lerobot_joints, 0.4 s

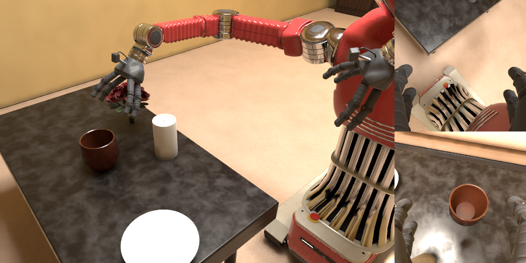R joints 89 85 -58 90 92 -51 79, 679 -574 690, 69 11 -72, 22 -97 6, 126, tips 18 -74 147, 18 74 147, -18 74 147, -18 -74 147. L joints 123 20 -58 140 -82 84 -4, 331 -49 800, 9 -52 -85, -64 -69 35, 126, tips 18 74 147, 18 -74 147, -18 -74 147, -18 74 147. Torso joints 78. Camera 1037 251 1185, -53 -63 -57, -76 65 -1
{"right_j1.pos": 88.9, "right_j2.pos": 85.3, "right_j3.pos": -57.5, "right_j4.pos": 90.2, "right_j5.pos": 92.2, "right_j6.pos": -51.1, "right_j7.pos": 79.0, "right_grip.pos": 100, "right_thumb_x.pos": 18.4, "right_thumb_y.pos": -73.8, "right_thumb_z.pos": 146.7, "right_index_x.pos": 18.4, "right_index_y.pos": 73.7, "right_index_z.pos": 146.7, "right_middle_x.pos": -18.4, "right_middle_y.pos": 73.7, "right_middle_z.pos": 146.7, "right_ring_x.pos": -18.4, "right_ring_y.pos": -73.7, "right_ring_z.pos": 146.7, "left_j1.pos": 122.6, "left_j2.pos": 19.8, "left_j3.pos": -58.4, "left_j4.pos": 140.3, "left_j5.pos": -82.0, "left_j6.pos": 83.6, "left_j7.pos": -3.9, "left_grip.pos": 100, "left_thumb_x.pos": 18.4, "left_thumb_y.pos": 74.0, "left_thumb_z.pos": 146.6, "left_index_x.pos": 18.4, "left_index_y.pos": -74.1, "left_index_z.pos": 146.5, "left_middle_x.pos": -18.4, "left_middle_y.pos": -74.1, "left_middle_z.pos": 146.5, "left_ring_x.pos": -18.4, "left_ring_y.pos": 74.1, "left_ring_z.pos": 146.5, "t1.pos": 78.2}

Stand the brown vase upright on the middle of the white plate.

{"right_j1.pos": 92.7, "right_j2.pos": 74.9, "right_j3.pos": -61.0, "right_j4.pos": 72.9, "right_j5.pos": 98.0, "right_j6.pos": -54.6, "right_j7.pos": 65.9, "right_grip.pos": 100, "right_thumb_x.pos": 18.4, "right_thumb_y.pos": -73.8, "right_thumb_z.pos": 146.7, "right_index_x.pos": 18.4, "right_index_y.pos": 73.6, "right_index_z.pos": 146.7, "right_middle_x.pos": -18.4, "right_middle_y.pos": 73.6, "right_middle_z.pos": 146.7, "right_ring_x.pos": -18.4, "right_ring_y.pos": -73.6, "right_ring_z.pos": 146.7, "left_j1.pos": 122.6, "left_j2.pos": 19.8, "left_j3.pos": -58.3, "left_j4.pos": 140.2, "left_j5.pos": -81.9, "left_j6.pos": 83.6, "left_j7.pos": -3.9, "left_grip.pos": 100, "left_thumb_x.pos": 18.4, "left_thumb_y.pos": 74.0, "left_thumb_z.pos": 146.6, "left_index_x.pos": 18.4, "left_index_y.pos": -74.1, "left_index_z.pos": 146.5, "left_middle_x.pos": -18.4, "left_middle_y.pos": -74.1, "left_middle_z.pos": 146.5, "left_ring_x.pos": -18.4, "left_ring_y.pos": 74.1, "left_ring_z.pos": 146.5, "t1.pos": 78.1}
